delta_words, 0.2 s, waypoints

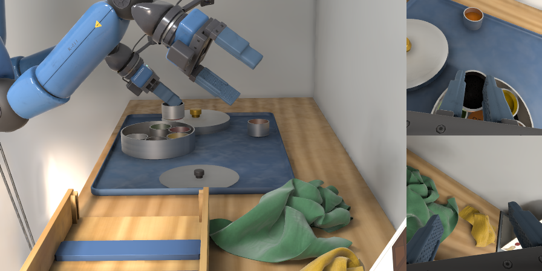R 56 210 1064, 79 57 -24, 31 -69 -65, 94. L -80 375 1629, 73 67 16, 21 0 -98, 28. Camera 491, -1 27 96, 100 2 0

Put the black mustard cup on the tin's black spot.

R right 0 L left 46 down 2 near 5 tipaway 0 open 2
